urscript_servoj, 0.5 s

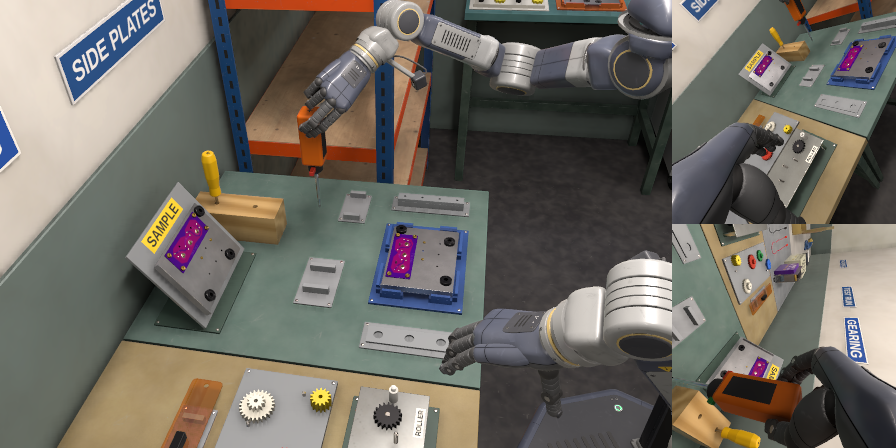R joints 64 69 -56 84 77 -63 -75, 621 -369 288, 67 -28 -69, 41 91 3, 36, tips 16 21 124, 24 72 125, 7 73 126, -11 43 56, -22 42 51. L joints 33 51 -19 99 57 -115 -28, 481 220 252, 0 0 -100, -62 78 0, 96, tips 15 12 123, 21 -106 124, 4 -106 125, -13 -107 122, -28 -104 102. Torso joints 586. Base. Camera 722 635 864, -10 -77 -63, -98 17 -6
servoj([1.1152, 1.2033, -0.9827, 1.4692, 1.3471, -1.0916, -1.3047]) # right
rq_move(159) # right
set_thumb([0.016, 0.021, 0.124]) # right
set_index([0.024, 0.072, 0.125]) # right
set_middle([0.007, 0.073, 0.126]) # right
set_ring([-0.011, 0.043, 0.056]) # right
set_little([-0.022, 0.042, 0.051]) # right
servoj([0.5685, 0.8913, -0.3366, 1.7280, 0.9984, -2.0155, -0.4957]) # left
rq_move(0) # left
set_thumb([0.015, 0.012, 0.123]) # left
set_index([0.021, -0.106, 0.124]) # left
set_middle([0.004, -0.106, 0.125]) # left
set_ring([-0.013, -0.107, 0.122]) # left
set_little([-0.028, -0.104, 0.102]) # left
set_torso([0.586])
set_base([0.000, 0.000, 0.0000])

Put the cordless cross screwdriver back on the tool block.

servoj([0.8168, 1.4016, -0.8788, 0.7919, 1.5266, -1.0661, -1.7108]) # right
rq_move(199) # right
set_thumb([0.018, 0.052, 0.114]) # right
set_index([0.022, 0.057, 0.121]) # right
set_middle([0.006, 0.058, 0.121]) # right
set_ring([-0.010, 0.043, 0.056]) # right
set_little([-0.022, 0.041, 0.051]) # right
servoj([0.5694, 0.8906, -0.3354, 1.7315, 1.0000, -2.0177, -0.4946]) # left
set_base([0.000, 0.000, -0.0001])
